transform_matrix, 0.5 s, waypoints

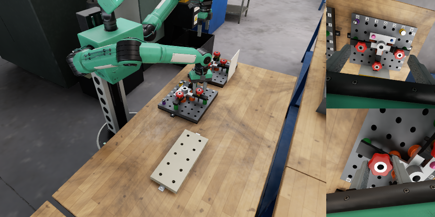R 594 126 105, 0 0 -100, -67 -74 0, 44. L 387 453 285, 0 -1 -100, -18 98 0, 110. Base. Camera 1070 -683 824, -50 54 -67, 75 66 -4
right matrix: 0.741 -0.672 0.004 0.594 -0.672 -0.741 0.000 0.126 0.002 -0.003 -1.000 0.105; gripper: 0.044
left matrix: -0.984 -0.179 -0.003 0.387 -0.179 0.984 -0.006 0.453 0.004 -0.005 -1.000 0.285; gripper: 0.110
base: 0.000 0.000 0.000

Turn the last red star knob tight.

right matrix: 0.726 -0.687 0.002 0.593 -0.687 -0.726 -0.001 0.126 0.002 -0.001 -1.000 0.107; gripper: 0.054
left matrix: -0.984 -0.179 -0.003 0.386 -0.179 0.984 -0.005 0.453 0.004 -0.005 -1.000 0.285
